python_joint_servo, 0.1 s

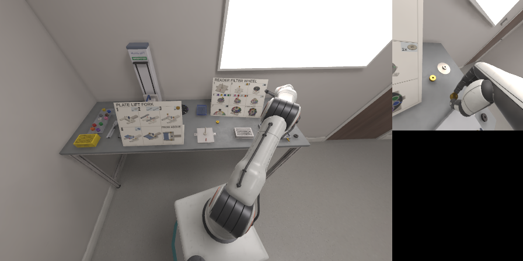R joints 53 56 57 -37 41 32, 538 -693 73, 0 -1 -100, 22 -98 1, 7, tips 21 45 176, 23 84 178, 9 63 89, -14 60 80, -31 59 72. Torso joints 503. Base. Camera 15 129 767, 62 -20 -76, -31 -95 0
arm.servo_j([0.923, 0.974, 1.000, -0.643, 0.708, 0.552])
arm.gripper.move(0.007)
arm.move_thumb(0.021, 0.045, 0.176)
arm.move_index(0.023, 0.084, 0.178)
arm.move_middle(0.009, 0.063, 0.089)
arm.move_ring(-0.014, 0.060, 0.080)
arm.move_little(-0.031, 0.059, 0.072)
torso.move(0.503)
base.move(0.000, 0.000, 0.000)

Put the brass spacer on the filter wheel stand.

arm.servo_j([0.877, 0.838, 1.202, -0.705, 0.659, 0.673])
arm.gripper.move(0.000)
arm.move_thumb(0.023, 0.060, 0.172)
arm.move_index(0.025, 0.069, 0.173)
arm.move_ring(-0.015, 0.062, 0.079)
arm.move_little(-0.030, 0.059, 0.073)
